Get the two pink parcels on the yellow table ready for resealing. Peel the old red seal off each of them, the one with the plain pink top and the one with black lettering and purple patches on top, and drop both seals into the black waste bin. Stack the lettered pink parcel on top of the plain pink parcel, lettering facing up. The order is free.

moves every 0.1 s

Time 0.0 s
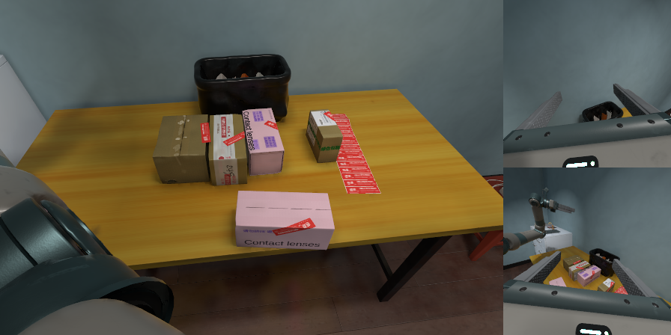C545 R581526337421518559561507579128e635584251 L442504399530519593595487472128e375560339

R500499498500500500494 L500499498500500500460
R498506500500499499500 L508512497498504501460
R494517502500497498500 L521532496494510502460
R490527504500495497500 L533551495491515502460
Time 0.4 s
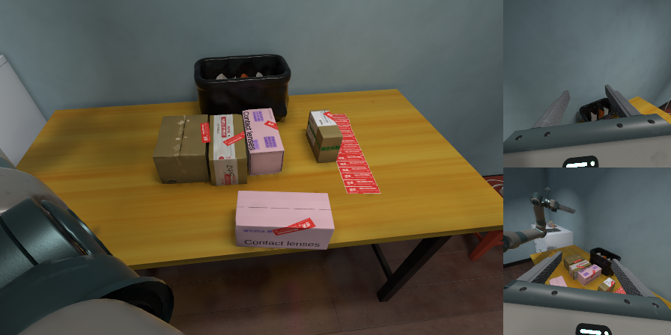C545 R580529338420519557559506580122e635585251 L446510399536523590593487467073e375563339

R488531505499493496500 L539560494489518502460
R487531505499493496500 L540562493489519503472
R487531504499493496500 L540561492489519503500
R487532503500494496500 L539561491489519503500
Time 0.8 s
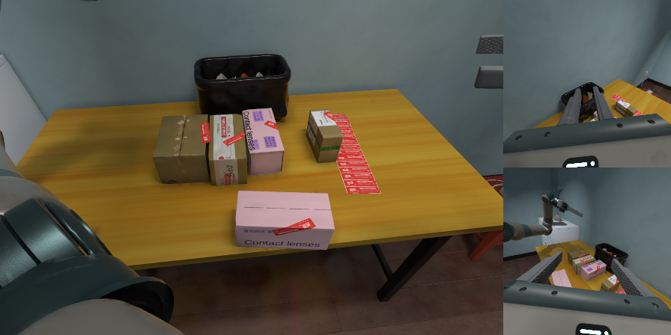C545 R576539340417523551553504584122e632589253 L458529397551534579586485451030e376575338

R488532503500494496500 L539561491488519503500
R488532503499494496500 L539561491488519503500e502525492
R488532502499494496500 L538561491488519503500e501521492
R488532501499493496500 L537561491488519502500e501518492
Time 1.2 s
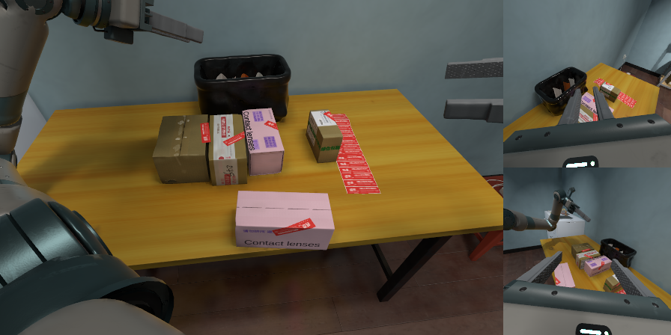C545 R572550341415527545547503588122e629594254 L472551395565546560574480436030e378585335

R488532501499494496500 L537560491489519503500
R488532501499494496500 L537559490489519503500
R488533500499494496500 L536558490489519503500
R488532500500493496500e489512505 L536554488489518503500
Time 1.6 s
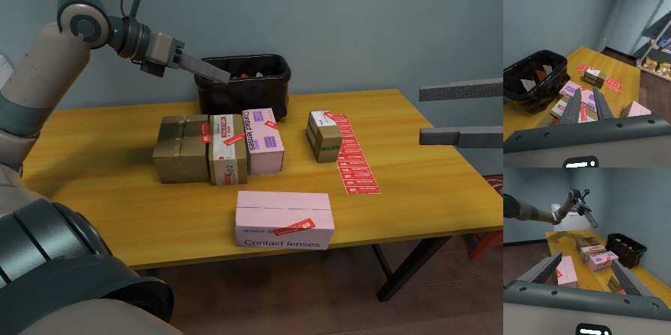C545 R567563342413532537540501592122e626598254 L486574392575556534556471423030e378588334

R489531500500494496500e489512505 L535548487489518503500
R490527499500495496500 L531536488491514504500
R493520498500496497500 L523523490495509505500
R496512498 L516513492498505506500
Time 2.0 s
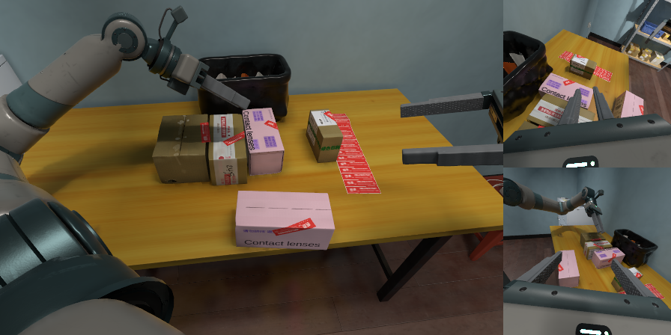C545 R564572342412536532534500594122e623602255 L496586389577562517546466418030e379582338

R497508498500498499500 L512508492500502506500
R497507498 L512508493500502506500
R497508499499499499500 L512508494500501506500e502464512
R497508499499498499500 L511508494499501506500e505477512
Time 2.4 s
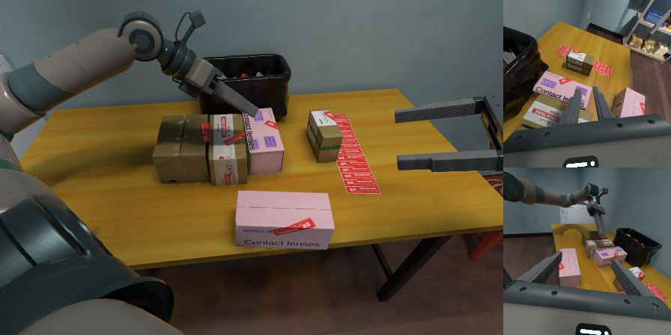C545 R563575343412537530532500595122e622603255 L501590386572568514546469417030e379570342

R497508499 L510508494499501506500e512493514
R497508498500498499500 L511507492499502506500e518506516
R497510498500498498500 L513505491500502507500e523514519
R497510498 L515503489500502507500e529521521
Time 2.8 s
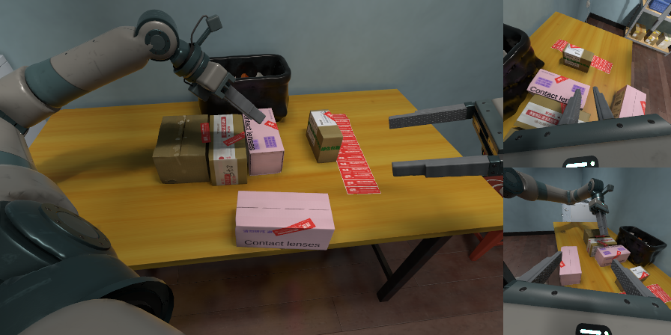C545 R562579342412538528530500595122e621604255 L505593384566574512547472416030e384569347

R496510498500498499500 L515503489500502507500e532525521
R496510498500498499500 L515504489499502507500e534523521
R496511498500497498500 L516504488499502508500
R494516497500497498500 L523505479499503512500
